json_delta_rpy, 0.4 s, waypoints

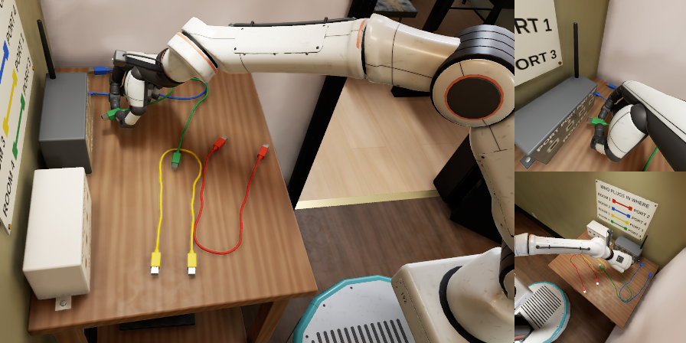R 711 -484 45, 38 12 -92, 21 -98 -4, 2, tips 24 50 154, 26 81 156, 9 64 89, -14 61 79, -31 59 72. Base. Camera 673 212 717, -25 -60 -76, -96 21 16

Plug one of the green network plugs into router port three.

{"arm": {"position": {"x": 8.6, "y": -2.0, "z": 2.0}, "rotation": {"roll": -1.4, "pitch": -7.7, "yaw": -11.8}, "grip": 0.00, "thumb": {"thumb_x": 1.9, "thumb_y": 13.4, "thumb_z": -5.8}, "index": {"index_x": 2.3, "index_y": -14.3, "index_z": -7.8}, "middle": {"middle_x": 0.0, "middle_y": 0.0, "middle_z": -0.1}, "ring": {"ring_x": -0.2, "ring_y": 0.4, "ring_z": -0.3}, "little": {"little_x": 0.8, "little_y": -0.6, "little_z": 0.7}}}
